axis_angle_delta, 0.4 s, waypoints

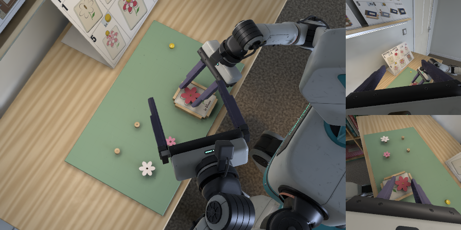R 427 17 48, 24 56 -79, 92 -39 0, 55. L 361 159 438, 71 -59 -38, -64 -77 2, 128. Camera 222 424 1235, 17 -26 -95, -81 -58 2

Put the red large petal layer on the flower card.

right position: 0.0 0.0 -0.4; rotation: 0.35 -0.90 -0.26 0.1; gripper: 6.6
